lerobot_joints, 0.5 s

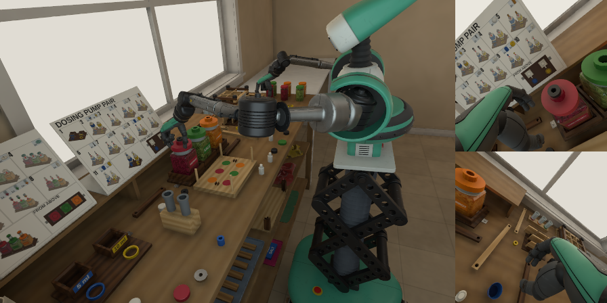R joints 37 77 -23 124 59 -81 49, 460 -326 208, 0 -1 -100, 98 -18 0, 32, tips 16 23 125, 23 70 126, 6 70 126, -10 40 66, -22 39 60. L joints 108 46 -107 81 78 -55 41, 643 245 200, 0 -1 -100, -100 0 0, 52, tips 15 -13 125, 24 -80 125, 7 -80 125, -10 -41 66, -22 -39 59. Torso joints 307. Base. Camera 36 1008 670, 40 -78 -48, -91 -40 -10
{"right_j1.pos": 37.1, "right_j2.pos": 76.7, "right_j3.pos": -23.0, "right_j4.pos": 124.2, "right_j5.pos": 58.8, "right_j6.pos": -81.3, "right_j7.pos": 48.5, "right_grip.pos": 33, "right_thumb_x.pos": 15.6, "right_thumb_y.pos": 23.3, "right_thumb_z.pos": 124.9, "right_index_x.pos": 23.3, "right_index_y.pos": 69.7, "right_index_z.pos": 125.6, "right_middle_x.pos": 6.4, "right_middle_y.pos": 70.4, "right_middle_z.pos": 125.8, "right_ring_x.pos": -9.9, "right_ring_y.pos": 40.2, "right_ring_z.pos": 65.8, "right_little_x.pos": -21.6, "right_little_y.pos": 39.4, "right_little_z.pos": 59.7, "left_j1.pos": 108.1, "left_j2.pos": 46.3, "left_j3.pos": -106.9, "left_j4.pos": 80.7, "left_j5.pos": 77.9, "left_j6.pos": -54.8, "left_j7.pos": 41.0, "left_grip.pos": 54, "left_thumb_x.pos": 14.7, "left_thumb_y.pos": -13.0, "left_thumb_z.pos": 124.6, "left_index_x.pos": 23.8, "left_index_y.pos": -80.2, "left_index_z.pos": 125.1, "left_middle_x.pos": 6.5, "left_middle_y.pos": -80.1, "left_middle_z.pos": 124.8, "left_ring_x.pos": -9.8, "left_ring_y.pos": -40.6, "left_ring_z.pos": 65.8, "left_little_x.pos": -21.8, "left_little_y.pos": -39.5, "left_little_z.pos": 58.9, "t1.pos": 307.0, "forward.pos": 0.0, "left.pos": 0.0, "turn_left.pos": 0.0}

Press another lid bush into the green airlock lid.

{"right_j1.pos": 37.1, "right_j2.pos": 76.6, "right_j3.pos": -23.0, "right_j4.pos": 124.1, "right_j5.pos": 58.7, "right_j6.pos": -81.4, "right_j7.pos": 48.5, "right_grip.pos": 33, "right_thumb_x.pos": 15.7, "right_thumb_y.pos": 23.5, "right_thumb_z.pos": 125.0, "right_index_x.pos": 23.3, "right_index_y.pos": 69.7, "right_index_z.pos": 125.6, "right_middle_x.pos": 6.4, "right_middle_y.pos": 70.5, "right_middle_z.pos": 125.8, "right_ring_x.pos": -10.0, "right_ring_y.pos": 40.2, "right_ring_z.pos": 65.7, "right_little_x.pos": -21.4, "right_little_y.pos": 39.2, "right_little_z.pos": 59.2, "left_j1.pos": 101.1, "left_j2.pos": 56.7, "left_j3.pos": -110.7, "left_j4.pos": 86.7, "left_j5.pos": 72.0, "left_j6.pos": -45.1, "left_j7.pos": 40.3, "left_grip.pos": 54, "left_thumb_x.pos": 14.8, "left_thumb_y.pos": -12.9, "left_thumb_z.pos": 124.6, "left_index_x.pos": 23.7, "left_index_y.pos": -80.3, "left_index_z.pos": 125.1, "left_middle_x.pos": 6.5, "left_middle_y.pos": -80.1, "left_middle_z.pos": 124.8, "left_ring_x.pos": -9.8, "left_ring_y.pos": -39.8, "left_ring_z.pos": 65.8, "left_little_x.pos": -20.8, "left_little_y.pos": -39.5, "left_little_z.pos": 59.9, "t1.pos": 307.0, "forward.pos": 0.0, "left.pos": -0.1, "turn_left.pos": 0.0}
